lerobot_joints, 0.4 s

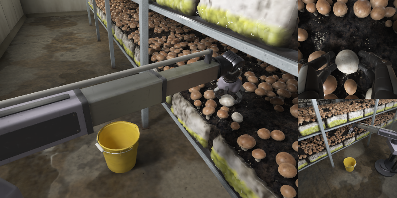R joints 33 205 207 15 -62 61, 926 -500 683, 51 -7 -86, -13 -99 0, 60, tips 18 -40 147, 18 36 147, -18 36 147, -18 -37 147. Torso joints 563. Camera 17 -509 1193, 76 36 -54, 42 -91 0
{"j1.pos": 32.8, "j2.pos": 204.9, "j3.pos": 206.7, "j4.pos": 14.5, "j5.pos": -62.1, "j6.pos": 61.1, "grip.pos": 48, "thumb_x.pos": 18.4, "thumb_y.pos": -39.7, "thumb_z.pos": 146.6, "index_x.pos": 18.4, "index_y.pos": 36.2, "index_z.pos": 146.6, "middle_x.pos": -18.4, "middle_y.pos": 36.3, "middle_z.pos": 146.5, "ring_x.pos": -18.4, "ring_y.pos": -36.7, "ring_z.pos": 146.6, "t1.pos": 563.3}

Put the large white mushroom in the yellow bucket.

{"j1.pos": 31.6, "j2.pos": 226.0, "j3.pos": 227.8, "j4.pos": 8.4, "j5.pos": -72.4, "j6.pos": 64.7, "grip.pos": 59, "thumb_x.pos": 18.4, "thumb_y.pos": -45.3, "thumb_z.pos": 146.6, "index_x.pos": 18.4, "index_y.pos": 44.9, "index_z.pos": 146.9, "middle_x.pos": -18.4, "middle_y.pos": 46.0, "middle_z.pos": 146.9, "ring_x.pos": -18.4, "ring_y.pos": -45.2, "ring_z.pos": 146.7, "t1.pos": 563.2}
